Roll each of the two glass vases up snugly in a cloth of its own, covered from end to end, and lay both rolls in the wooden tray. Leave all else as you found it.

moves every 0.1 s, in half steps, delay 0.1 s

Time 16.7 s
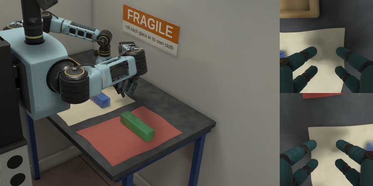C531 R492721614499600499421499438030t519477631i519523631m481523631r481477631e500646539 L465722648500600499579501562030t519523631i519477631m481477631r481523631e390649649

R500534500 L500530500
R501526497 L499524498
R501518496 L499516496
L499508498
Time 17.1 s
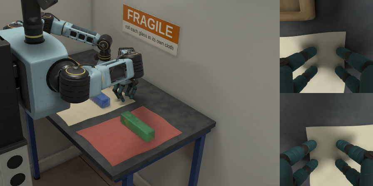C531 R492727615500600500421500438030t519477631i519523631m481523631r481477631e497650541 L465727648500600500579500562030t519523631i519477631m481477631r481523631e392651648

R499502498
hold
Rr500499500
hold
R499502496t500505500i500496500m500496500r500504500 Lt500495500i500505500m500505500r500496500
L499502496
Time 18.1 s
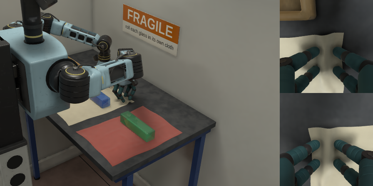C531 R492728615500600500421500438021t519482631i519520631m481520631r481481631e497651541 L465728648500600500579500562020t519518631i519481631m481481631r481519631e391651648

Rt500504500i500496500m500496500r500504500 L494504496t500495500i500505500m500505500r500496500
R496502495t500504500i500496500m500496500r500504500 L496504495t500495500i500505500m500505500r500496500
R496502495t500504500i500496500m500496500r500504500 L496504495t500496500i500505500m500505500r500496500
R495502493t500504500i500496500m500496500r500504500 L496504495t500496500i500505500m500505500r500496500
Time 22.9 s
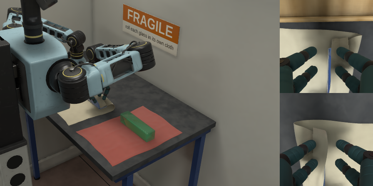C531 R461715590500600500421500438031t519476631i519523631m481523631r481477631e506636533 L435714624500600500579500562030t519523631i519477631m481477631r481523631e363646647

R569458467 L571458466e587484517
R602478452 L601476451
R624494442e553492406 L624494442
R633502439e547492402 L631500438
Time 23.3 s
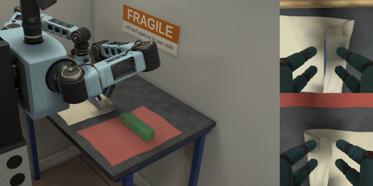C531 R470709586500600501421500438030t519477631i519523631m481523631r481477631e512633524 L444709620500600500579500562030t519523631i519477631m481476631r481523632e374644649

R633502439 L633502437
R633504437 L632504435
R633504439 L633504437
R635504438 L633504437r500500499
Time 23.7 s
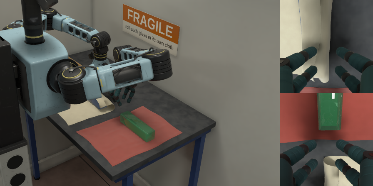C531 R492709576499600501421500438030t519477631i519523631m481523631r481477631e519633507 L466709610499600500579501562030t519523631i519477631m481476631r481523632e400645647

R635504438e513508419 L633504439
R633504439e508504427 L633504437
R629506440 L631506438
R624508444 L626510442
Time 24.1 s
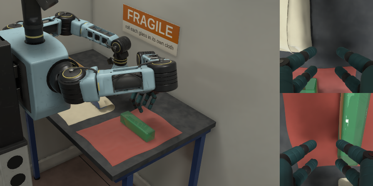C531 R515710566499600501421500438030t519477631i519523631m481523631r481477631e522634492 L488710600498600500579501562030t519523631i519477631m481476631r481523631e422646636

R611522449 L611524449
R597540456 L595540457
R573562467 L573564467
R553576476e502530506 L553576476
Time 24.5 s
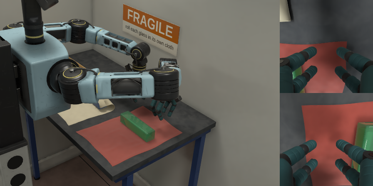C531 R535713557499600501421499438030t519477631i519523631m481523631r481477631e523637484 L508713590498600500579502562030t519523631i519477631m481476631r481523631e438649619

R529568487 L529570487
R512550493 L513552495
R500534500 L502536499
R496524501 L496528501
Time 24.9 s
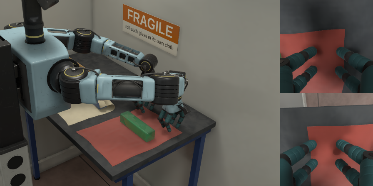C531 R542724554499600500421499438030t519477631i519523631m481523631r481477631e523642485 L516723587499600500579501562030t519523631i519477631m481476631r481523631e443655608

R496516501 L496520501
hold
hold
R498504501 Lm500501500
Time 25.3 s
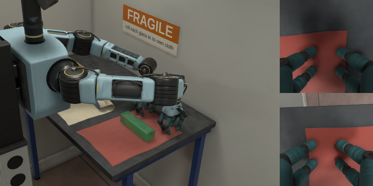C531 R542728554500600500421500438030t519477631i519523631m481523631r481477631e523643486 L516728587500600500579500562030t519523631i519477631m481476631r481523631e443656607

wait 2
R497504499t500505500i500494500m500495500r500506500 L496504501t500496500i500505500m500505500r500496500
R495504498 L496504499
Rt500505500i500494500m500495500r500506500 L494504500t500496500i500505500m500505500r500496500
R493504498t500505500i500494500m500495500r500506500 L493504498t500496500i500505500m500505500r500496500
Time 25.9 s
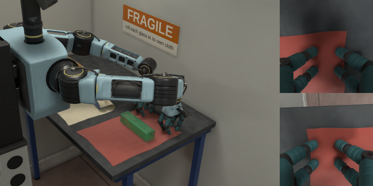C531 R542728554500600501421500438023t519481631i519520631m481520631r481480631e523643486 L515728587500600500579500562025t519521631i519480631m481479631r481521631e443657607

R495504498t500505500i500494500m500495500r500505500 Lt500496500i500505500m500505500r500496500
R494504496t500505500i500494500m500495500r500505500 L495504498t500496500i500505500m500505500r500496500
R494504496t500505500i500494500m500495500r500505500 L495504498t500496500i500505500m500505500r500496500
Rt500505500i500494500m500495500r500505500 L493504498t500496500i500505500m500505500r500496500
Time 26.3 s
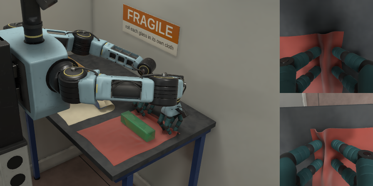C531 R542728554500600500421500438013t519486631i519515631m481516631r481486631e523643485 L515728586500600500579500562016t519517631i519484631m481483631r481517631e443657608

R493504498t500505500i500494500m500495500r500505500 L493504498t500496500i500505500m500505500r500496500
R493504498t500505500i500494500m500495500r500505500 L494504500t500496500i500504500m500504500r500496500
R493504498t500505500i500494500m500495500r500505500 L494504500t500496500i500504500m500504500r500496500
R495504498t500505500i500494500m500495500r500505500 L494502500t500496500i500504500m500504500r500496500
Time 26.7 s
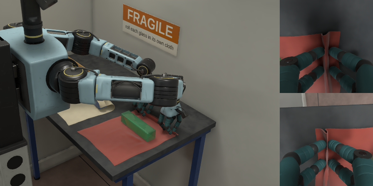C531 R541728553500600500421500438000t519493631i519509632m481510631r481492631e523643484 L514728586500600500579500562005t519511631i519490631m481489631r481512631e443656608

R495504498t500501500i500498499m500494500r500505500 Lt500496500i500504500m500504500r500501500
Rm500493499r500507499 Lt500496500i500505500m500504500
Rt500503498i500495498m500496498r500503498 Lt500501500m500505500
Rt500511495i500483492m500485492r500515492 Li500501500m500505500
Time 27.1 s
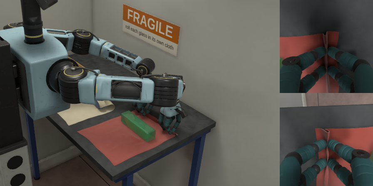C531 R541727553500600501421500438000t519493632i519509632m481508633r481493633e523643484 L514728585500600500579500562000t519509631i519492632m481493631r481511631e442656609

Rt500518491i500473485m500474484r500526484 Lt500500499m500505500
Rt500523487i500466478m500467478r500533478 Lt500498499i500503499m500502499r500499500
Lt500491496i500514493m500512493r500487495
Lt500483492i500525485m500523485r500476488
L498504501t500478488i500531479m500529479r500470482
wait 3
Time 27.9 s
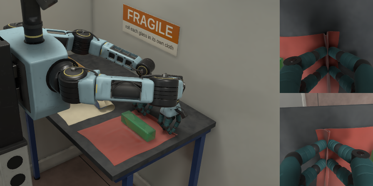C531 R540728552500600501421500438000t519494631i519508632m481507632r481493632e523643484 L513728585500600500579500562000t519510631i519494631m481496631r481511631e442656609

hold
hold
hold
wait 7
Ri500466477
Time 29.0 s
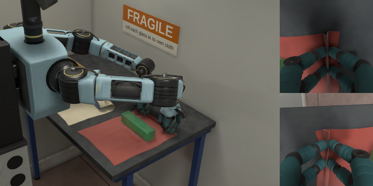C531 R540728552500600500421500438000t518495631i519508632m481507632r481493632e523643484 L513728585500600500579500562000t519510631i519494631m481496631r481511631e442656609

hold
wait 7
R492490496 L493490498
R487476492 L487476494
R480456486 L481460490
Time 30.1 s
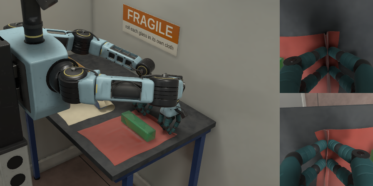C531 R540727552500600500421500438000t518494631i519508632m481507632r481493632e523643484 L513728585500600500579500562000t519510631i519494631m481496631r481511631e442656609

R472442482 L476448485
R463430475e493468464 L467436478
R452430466 L457432469
R442436457 L445436460
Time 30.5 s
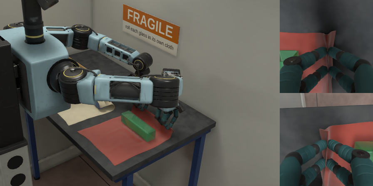C531 R536718549500600501421501438000t519494631i519508632m481506632r481493632e522639478 L509719582501600500579499562000t519510631i519494631m481496631r481511631e441652614

R432448448 L436446453
R426468444 L430466449
R424490442 L427486446
R430518449m500469479r500534477 L433512450
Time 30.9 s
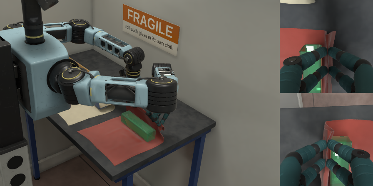C531 R525710540501600501421501438000t518494631i519508632m481506631r481492633e519636467 L499710574501600500579499562000t519510631i519494631m481496631r481511631e438648619

R442536457 L442532457
R463534473 L463532473
L480520486
hold
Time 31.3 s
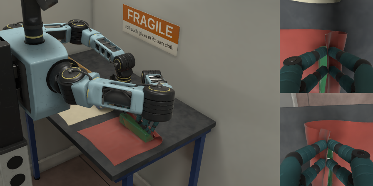C531 R517714534500600501421501438000t518494631i519508632m481506631r481492632e517639460 L491714568500600500579499562000t519510631i519494631m481496631r481511631e437649621

hold
hold
hold
hold
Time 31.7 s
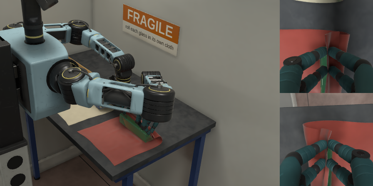C531 R516715534500600500421500438000t518495631i519508632m481506631r481493632e517639460 L491715567500600500579500562000t519510631i519494631m481496631r481511631e437650621

hold
R496500501 L497500503
hold
R496498501
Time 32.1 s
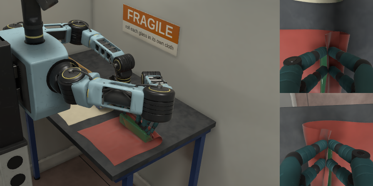C531 R516715534500600500421500438000t519495631i519509632m481506631r481492633e517639460 L491715567500600500579500562000t519510631i519494631m481496631r481511631e437650621

hold
L496498499
hold
hold
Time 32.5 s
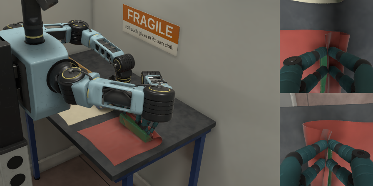C531 R516715534500600500421500438000t518495631i519509632m481506631r481492633e517639460 L491715568500600500579500562000t519510631i519494631m481496631r481511631e437650621

hold
hold
hold
hold
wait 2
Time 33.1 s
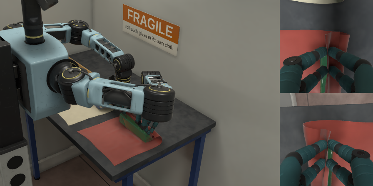C531 R516715534500600500421500438000t518494631i519508632m481506631r481492633e517639460 L491715568500600500579500562000t519510631i519494631m481496631r481511631e436650621

hold
hold
hold
hold
hold
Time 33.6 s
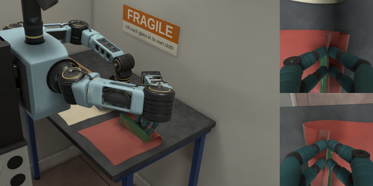C531 R516715534500600500421500438000t518494631i519508632m481506631r481492633e517639460 L490715568500600500579500562000t519510631i519494631m481496631r481511631e437650621

hold
hold
hold
hold
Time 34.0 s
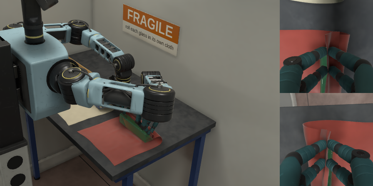C531 R516715534500600500421500438000t518494631i519508632m481506631r481492633e517639460 L490715568500600500579500562000t519510631i519494631m481496631r481511631e437650621

Ri500467478
hold
hold
hold
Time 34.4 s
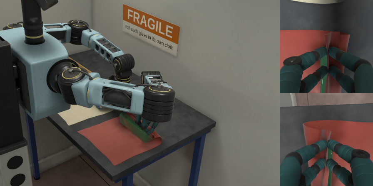C531 R516715534500600500421500438000t518494631i519508632m481506631r481492633e517639460 L490715568500600500579500562000t519510631i519494631m481496631r481511631e437650621

hold
hold
hold
hold
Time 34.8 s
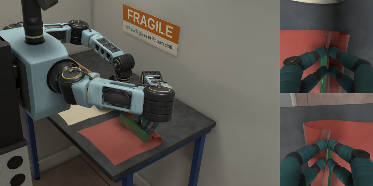C531 R516715534500600501421500438000t519494631i519508632m481506631r481492633e517639460 L491715568500600500579500562000t519510631i519494631m481496631r481511631e437650621

R490498495t500519489i500470481m500473482r500530480 L490500495t500482490i500527482m500526482r500474484
R483498489t500505495i500487491m500489492r500514490 L483500489t500494496i500511493m500509493r500488494
R477498485t500489499i500508498m500509499r500493497 L478498487t500508499i500491499m500489499r500505499
R480498486t500484500i500516499m500516500r500485499 L480498486t500513500i500483500m500482500r500512500
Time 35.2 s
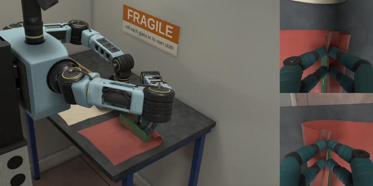C531 R515715533500600500421500438000t518493631i519508632m481507631r481492632e516639459 L490715567500600500579500562000t519510631i519494631m481495631r481511630e436650621

R481498488t500483501i500518501m500519501r500483500 L481498488t500515502i500480501m500480501r500515502
R483498489t500491501i500511501m500512501r500489501 L483498489t500508501i500488501m500488501r500510501
R483498489t500498500m500504500r500496500 L484498491t500502500m500496500r500504500
R486498490 L486498490t500499500
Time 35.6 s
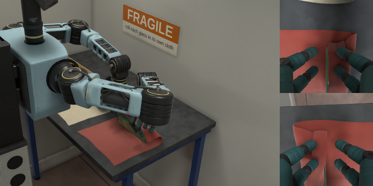C531 R512715531500600500421500438030t518476631i519523631m481523631r481477631e515640457 L487715565500600500579500562031t519524631i519477631m481477631r481523631e436650621

R489498493 L489498493i500501500
R492498496i500499500
hold
Lr500500501
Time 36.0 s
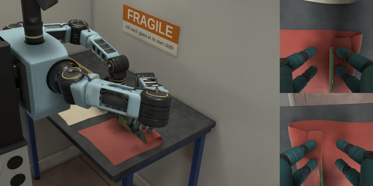C531 R511715529500600501421500438030t518477631i519523631m481523631r481477631e515640455 L485715563500600500579500562030t519523631i519477631m481477631r481524630e436650621

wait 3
Li500499500
hold
R498496501i500501500e501492504 L496496501
R498486501e502480506 L496486499e502486499
R498472501e501468504 L497472499e500472500
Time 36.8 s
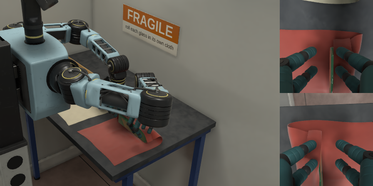C531 R511714529500600500421500438029t518477631i519523631m481523631r481477631e515640455 L485715563500600500579500562030t519523631i519477631m481477631r481524631e436650621

R496456501e501458502 L497456499e501458497
R497440499e501448502 L498442501e500446500
R497432499e500440500 L496432501e500440500
R497432499e500438500 L496432501e500438500
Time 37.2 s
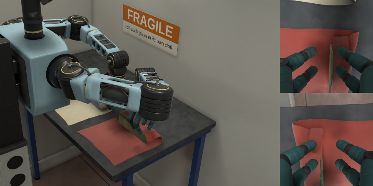C531 R511708529500600500421500438030t518477631i519523631m481523631r481477631e515634455 L485708563500600500579500562030t519523631i519477631m481477631r481524631e436643621

R496438501e501440504 L498438501e502440499
R496446501e501448504 L498446501e501448497
R498446501e501448504 L498446501e501448497
R498446501e501446502 L497446499e501446497
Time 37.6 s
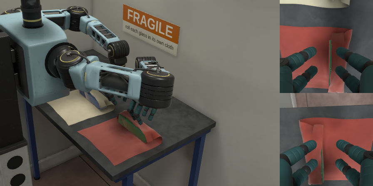C531 R511699529500600500421500438030t518477631i519523631m481523631r481477631e515624455 L485699563500600500579500562030t519523631i519477631m481477631r481524631e436633622

R498442501e501444502 L497444499e500444500
R496446499e501446502 L496446499e502448499
R496452499e501454502 L496452501e500456500
R497454499e501454502 L496454501e500456500
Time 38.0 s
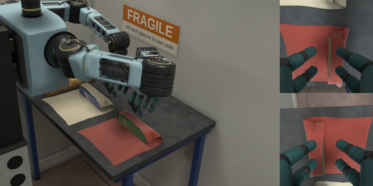C531 R511688530500600500421500438030t518477631i519523631m481523631r481477631e515615455 L485689563500600500579500562030t519523631i519477631m481477631r481524631e436624622

R498452501e501454504 L498454501e501454497
R498456501e504448505 L498456501e501452497
R496468499e504458505 L498468501e501462497
hold
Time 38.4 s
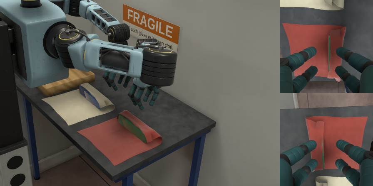C531 R511681529500600500421500438030t518477631i519523631m481523631r481477631e515607455 L485681563500600500579500562030t519523631i519477631m481477631r481524631e436616622

hold
R498496501
hold
L496496499
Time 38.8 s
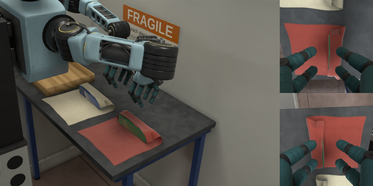C531 R511679529500600500421500438030t518477631i519523631m481523631r481477631e515604456 L485679563500600500579500562030t519523631i519477631m481477631r481524631e436614621

hold
Rt500497500i500503500m500503500r500497500 L496498499t500503500i500498500m500497500r500502500
R480518486 L480518486t500504500i500497500r500503500
R457548469t500497500 L456546467t500503500m500497500
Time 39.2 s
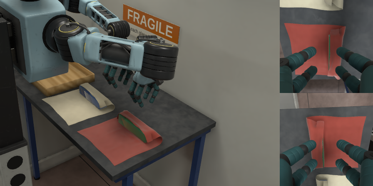C531 R511679529500600500421500438031t518476631i519524631m481524631r481476631e515604456 L485679563500600500579500562031t519524631i519476631m481476631r481524631e436614621

R435574451 L433572450
R424584442 L423582441
R423586441e479540471 L421586441
R425586444e480542475 L425586444
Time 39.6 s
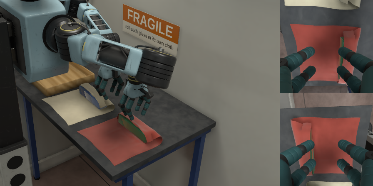C531 R503689523500600500421500438037t518473631i519526631m481526631r481474631e513608452 L477689557500600500579500562037t519526631i519474631m481474631r481526631e437619620

R434586452498498501500e487544488 L434586452
R445586458e493540498 L442586457
R456586467 L454586468
R465586474 L463586475
